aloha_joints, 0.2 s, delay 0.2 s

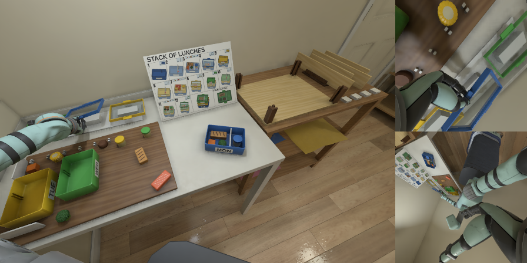R joints 142 135 -75 80 -60 152 -66, 139 -451 630, 38 83 41, -28 53 -80, 81, tips 13 -10 103, 18 89 104, 3 90 105. L joints 1 79 -9 87 51 -44 -113, 474 673 96, 83 55 -9, 7 5 100, 0, tips 13 -32 104, 18 -45 104, 3 -42 104. Torso joints 245. Base. Head 16 42. Camera 135 23 568, 63 21 -75, 28 -96 -3
[0.009, 1.371, -0.153, 1.510, 0.887, -0.765, -1.964, 0.00, 0.013, -0.032, 0.104, 0.018, -0.045, 0.104, 0.003, -0.042, 0.104, 2.471, 2.352, -1.314, 1.403, -1.053, 2.651, -1.147, 1.00, 0.013, -0.010, 0.103, 0.018, 0.089, 0.104, 0.003, 0.090, 0.105, 0.245, 0.000, 0.000, 0.000, 0.281, 0.727]

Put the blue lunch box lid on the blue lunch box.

[-0.093, 1.285, -0.020, 1.737, 0.604, -0.866, -1.759, 0.00, 0.014, -0.053, 0.095, 0.017, -0.036, 0.100, 0.004, -0.034, 0.099, 2.472, 2.353, -1.317, 1.405, -1.055, 2.652, -1.150, 1.00, 0.013, -0.010, 0.103, 0.018, 0.089, 0.104, 0.003, 0.090, 0.105, 0.245, 0.000, 0.000, 0.000, 0.280, 0.726]
